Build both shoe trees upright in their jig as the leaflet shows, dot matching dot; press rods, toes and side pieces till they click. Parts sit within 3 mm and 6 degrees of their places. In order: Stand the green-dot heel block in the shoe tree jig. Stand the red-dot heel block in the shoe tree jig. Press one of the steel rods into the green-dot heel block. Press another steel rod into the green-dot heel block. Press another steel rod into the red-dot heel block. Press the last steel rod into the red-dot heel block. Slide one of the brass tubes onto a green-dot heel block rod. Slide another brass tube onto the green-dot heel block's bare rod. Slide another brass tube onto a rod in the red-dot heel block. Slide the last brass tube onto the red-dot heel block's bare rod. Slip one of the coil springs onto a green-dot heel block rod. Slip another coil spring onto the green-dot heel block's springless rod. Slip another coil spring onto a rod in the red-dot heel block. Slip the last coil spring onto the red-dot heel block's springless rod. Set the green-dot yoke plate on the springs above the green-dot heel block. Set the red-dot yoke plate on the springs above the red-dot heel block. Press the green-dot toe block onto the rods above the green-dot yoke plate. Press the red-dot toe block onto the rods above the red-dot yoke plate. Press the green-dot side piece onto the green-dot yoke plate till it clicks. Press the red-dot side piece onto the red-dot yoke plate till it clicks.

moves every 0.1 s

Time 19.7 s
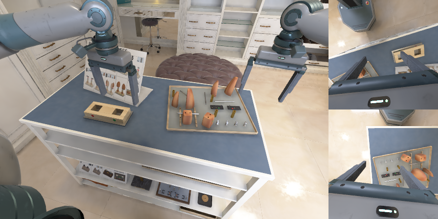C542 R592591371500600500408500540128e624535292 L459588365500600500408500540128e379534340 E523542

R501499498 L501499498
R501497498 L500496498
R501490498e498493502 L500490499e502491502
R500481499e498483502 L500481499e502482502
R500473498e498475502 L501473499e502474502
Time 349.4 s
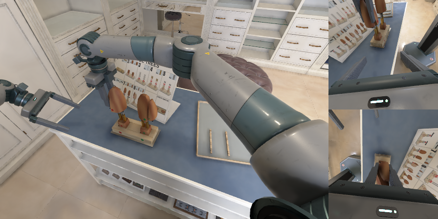C546 R439624384501600500538500592034e520553357 L397636372579562501502500400128e369574292 E481546

hold
R503504498
R503502498
R502501498
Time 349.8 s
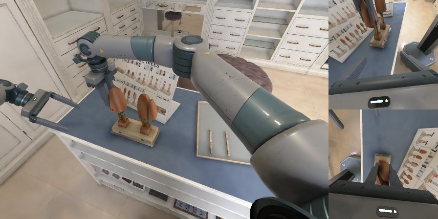C546 R440623384501600500538500592034e520553356 L397636372579562501502500400128e369574292 E481546

R502502499500500500512
hold
hold
hold
hold
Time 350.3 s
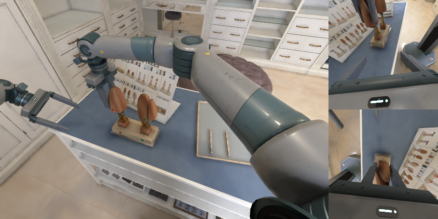C546 R440624384501600500538500592046e520553356 L397636372579562501502500400128e369574291 E481546

hold
hold
R501489499
R501478499
R501463498
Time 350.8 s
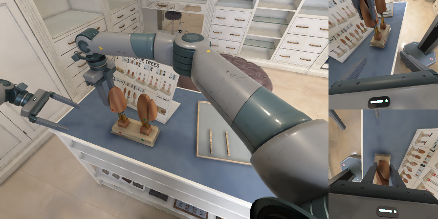C546 R440620384501600500538500592046e520551356 L397636372579562501502500400128e369574291 E481546

R502453498
R503445499
R507442498500500500540
R520449494500500500540
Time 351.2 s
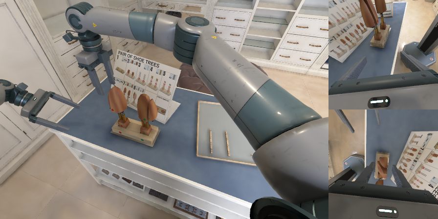C546 R441600384501600500538500592082e521541356 L397636372579562501502500400128e369574291 E481546

R535460489500500500532
R549472486
R555479484
R555484484
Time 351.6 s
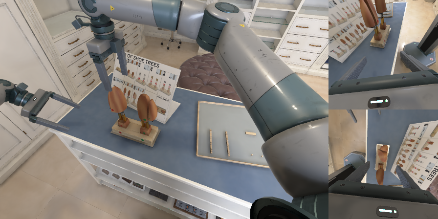C546 R457590379500600501538499592100e537535359 L397636372579562501502500400128e368574291 E481546

R551486484
R540489487e538493502
R529492490e525496501
R516496494e512499500
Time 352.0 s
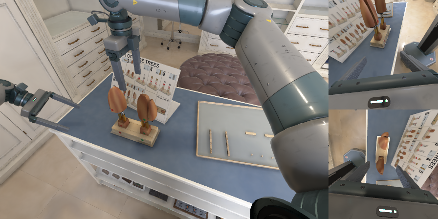C546 R470587375500600501538499592100e552532360 L397636372579562501502500400128e368574291 E481546

R507498497
hold
hold
hold
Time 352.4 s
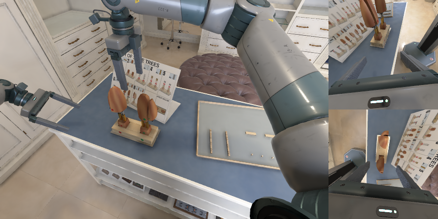C546 R471586374501600500538500592100e554532360 L397636372579562501502500400128e368574291 E481546

hold
hold
hold
hold
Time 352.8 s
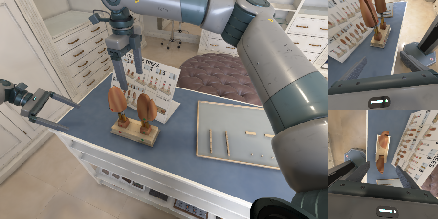C546 R471586374501600500538500592100e553532360 L397636372579562501502500400128e368574291 E481546

hold
hold
hold
hold
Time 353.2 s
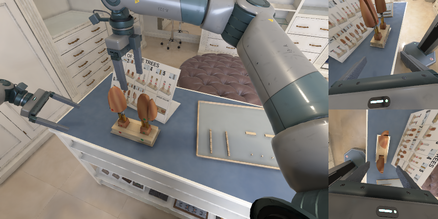C546 R471586374501600500538500592100e553532360 L397636372579562501502500400128e368574291 E481546

done
